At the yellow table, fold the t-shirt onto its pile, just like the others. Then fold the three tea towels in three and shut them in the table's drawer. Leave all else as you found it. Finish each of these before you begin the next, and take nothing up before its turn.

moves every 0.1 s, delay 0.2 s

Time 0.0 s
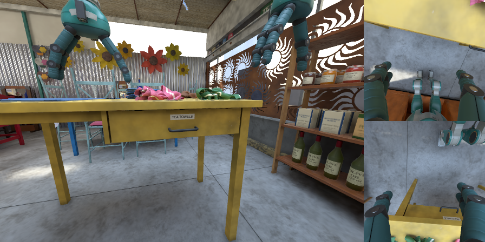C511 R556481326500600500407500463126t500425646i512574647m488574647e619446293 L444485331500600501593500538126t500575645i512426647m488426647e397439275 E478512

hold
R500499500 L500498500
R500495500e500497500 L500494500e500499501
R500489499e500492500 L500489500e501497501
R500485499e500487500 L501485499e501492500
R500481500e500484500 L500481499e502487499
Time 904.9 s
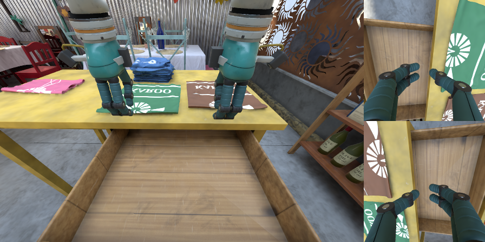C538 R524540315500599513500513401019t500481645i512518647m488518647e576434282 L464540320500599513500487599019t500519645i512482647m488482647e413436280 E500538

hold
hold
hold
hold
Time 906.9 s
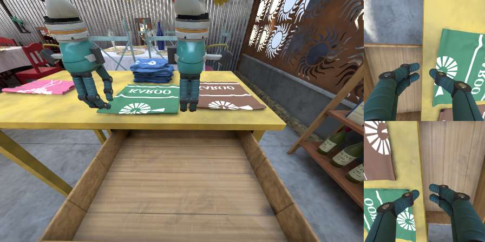C538 R502542326501599511497511401019t500481645i512518647m488518647e556446289 L442542331500599511504489599019t500519645i512482647m488482647e401443277 E500538

R481511517 L482510517499502500500
R484515517499501501500 L485514516
R487517515499502501500 L488517515499501500500
R490517512499501500500 L490517512498501500500
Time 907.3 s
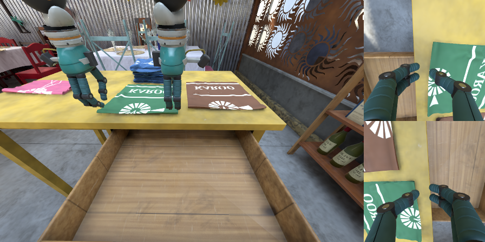C538 R493546334501600509495509401019t500481645i512518647m488518647e546456289 L433545338501600509506491599019t500519645i512482647m488482647e400450279 E500538

R492515510499501500500 L492514510
R495511508 L495510507
R497508505 L497507505
R499504503 L499504503500501501500
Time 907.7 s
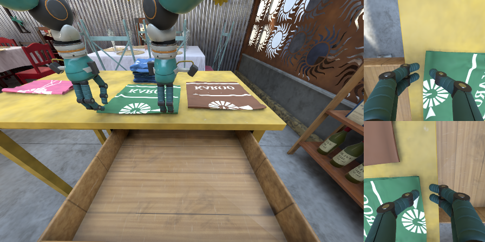C538 R489553339500600507493507400019t500481645i512518647m488518647e539466288 L429552344501600507507493600019t500519645i512482647m488482647e402457281 E500538

R500502501500500500500
L500500500500500500500
hold
hold
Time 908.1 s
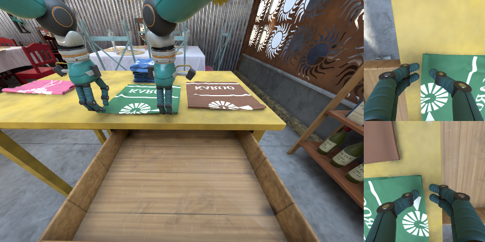C538 R489554340500600507493507400019t500481645i512518647m488518647e538467288 L429553344501600507507493599019t500519645i512482647m488482647e403458281 E500538

hold
R501501502500499500500 L499501500
R501502504 L499502501
R501503505500498500500 L498504502
R502503505500498500500 L499504502
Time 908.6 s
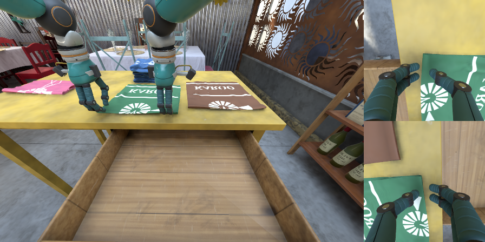C538 R489555341500600507493507400019t500481645i512518647m488518647e537468288 L429554344501600507507493599019t500519645i512482647m488482647e403458281 E500538

R502503504500498500500 L499504502
R502503504500498500500 L499503501
hold
hold
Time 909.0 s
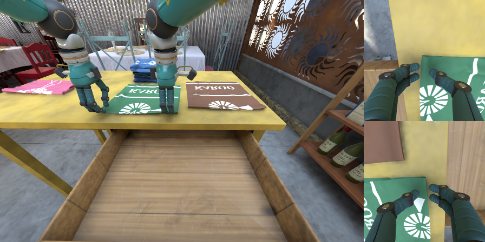C538 R490556343500600507497507400019t500481645i512518647m488518647e536470287 L428556345501600507507493599019t500519645i512482647m488482647e403460282 E500538

hold
R500501501 L500502500
R500503501 L500503500
R500505500 L501505500
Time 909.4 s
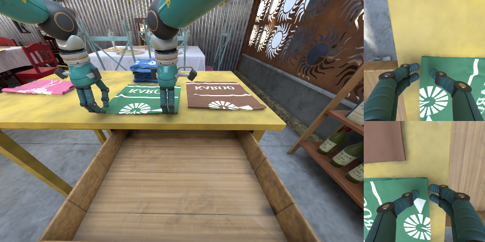C538 R490557343500600507497507400019t500481645i512518647m488518647e536471287 L428556345501600507507493599019t500519645i512482647m488482647e403460282 E500538

R500506500 L501506500
R500506500 L500506500
R500505500 L499504501
hold
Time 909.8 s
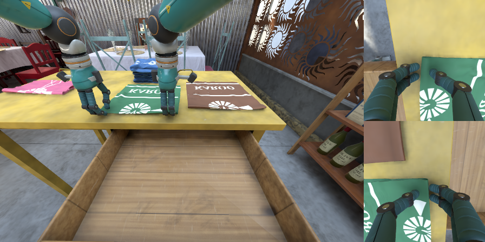C538 R490559343500600507497507400019t500481645i512518647m488518647e535473287 L428558345501600507507493599019t500519645i512482647m488482647e404461282 E500538

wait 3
R500502501
R500504501
hold
hold
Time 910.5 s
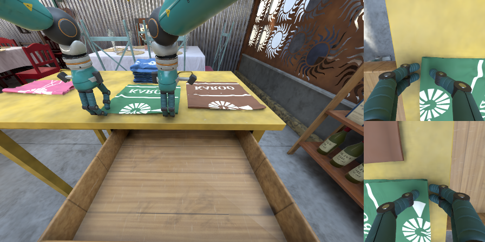C538 R490559343500600507497507400019t500481645i512517646m488517647e535474287 L428558345501600507507493600019t500519645i512483647m488483647e404462282 E500538

Rt500505500i500496500m500495500 Lt500495500i500505500m500505500
R500503501
Rt500505500 L500503501t500495500i500505500m500505500
Rt500505500i500497501m500496500 Lt500495500i500505500m500505500
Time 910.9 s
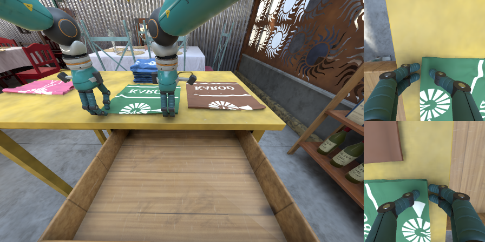C538 R490559343500600506497506400013t500484645i512515646m488514646e535474287 L428558345501600507507493600013t500515646i512486646m488485646e404462283 E500538

Rt500505500i500497501m500496500 Lt500495500i500504500m500504500
Rt500505500i500497501m500496501 Lt500495500i500504500m500504500
Rt500505500i500496500m500496500 Lt500495500i500505500m500505500
Rt500505500i500496500m500495500 Lt500495500i500505500m500505500
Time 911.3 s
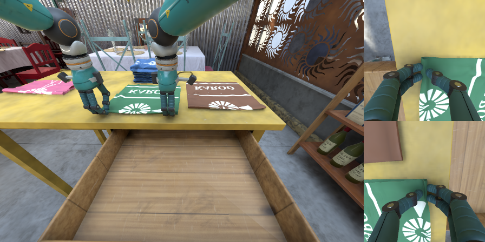C538 R490559343500600506497506400004t500490645i512512646m488510646e535474287 L428558346501600507507493599004t500510646i512490646m488490646e404462282 E500538

Rt500505500i500496500m500495500 Lt500499500i500505500m500505500
Rt500505500i500496501m500495500 Li500506500m500506500
Rt500501499i500495500m500494499 Li500507499m500507499
Rt500500499i500494500m500493499 Lm500507499
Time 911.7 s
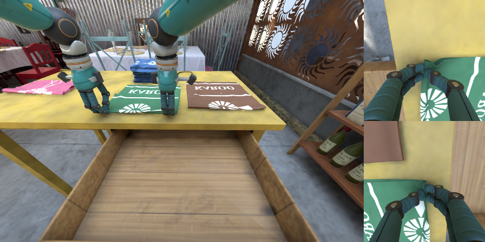C538 R490559343500600507497507400000t500493647i512508647m488508648e535474287 L428558346501600507507493599000t500510646i512494648m488494648e404462283 E500538

Ri500493499m500493499 Lt500488495i500508496m500508496
Rt500503499i500496499m500496499 Lt500479489i500515492m500515492
Rt500513494i500493496m500491495 Lt500472484i500520488m500520488
Rt500522489i500486492m500485492 Lt500474485i500518490
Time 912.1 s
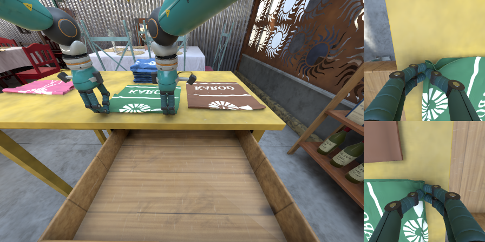C538 R490559343500600507497507400000t500490647i512504647m488505648e535473287 L428558346501600507507493599000t500508646i512498646m488495647e404462282 E500538

Rt500528483i500481489m500479488 Lm500520489
Rt500527484
hold
hold
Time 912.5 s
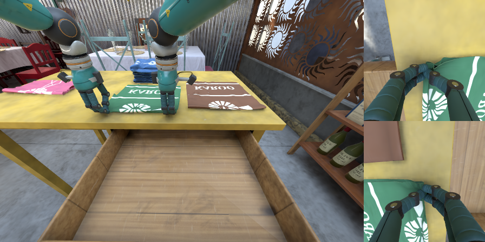C538 R490559343500600507497507400000t500493646i512504646m488505647e535474287 L428558345501600507507493599000t500506645i512499646m488495647e404462282 E500538

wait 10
R500501500 L499501500
R500499500501500500500 L499499500
R500496500 L499497501501500500500
R500493501502500500500 L500494501502500500500
R499490501502500500500 L501491501503500500500e499489498
R499489501503500500500 L501489501503500500500
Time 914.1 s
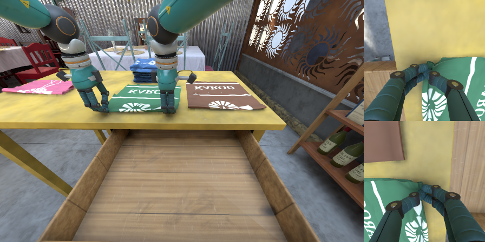C538 R489557343500600510497510400000t500494645i512504646m488504647e537471287 L428556346501600509508491599000t500506645i512499646m488495647e403460282 E500538

R499489501503500500500 L501489502503500500500
R500490502504500500500 L501490502503499500500
R500489503504500500500 L501490503504499499500
R500489503504500500500 L501489504504500499500
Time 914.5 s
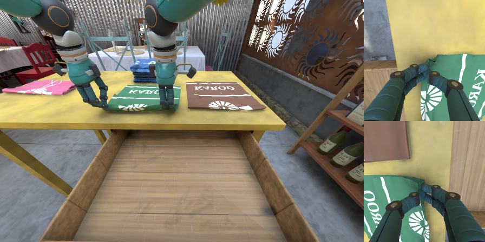C538 R489553344500599514497514401000t500494645i512504646m488504647e539465288 L429552346501599514507486599000t500506645i512499645m488495647e402455281 E500538

R499491503503500500500 L500492503503500500500
R499493503503500499500 L500493503503500500500
R500496502 L500495503502500500500
R500497501501500500500 L500497502
